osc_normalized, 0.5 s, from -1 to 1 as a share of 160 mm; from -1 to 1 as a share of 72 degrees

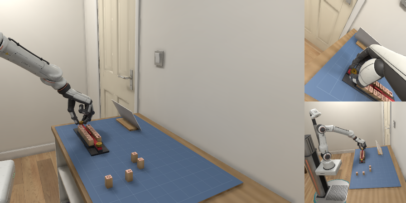R 492 315 63, 0 1 -100, 98 18 0, 17, tips 21 47 176, 34 84 178, 9 86 178, -14 61 80, -31 59 72. Base. Camera 344 -891 489, 41 87 -26, 91 -42 3

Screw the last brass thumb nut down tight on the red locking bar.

[0.010, 0.007, 0.000, 0.002, -0.003, -0.650, 0.96, 0.000, 0.000, 0.000, 0.000, 0.000, 0.000, 0.000, 0.000, 0.000, 0.000, 0.000, 0.000, 0.000, 0.000, 0.000, 0.000, 0.000, 0.000]
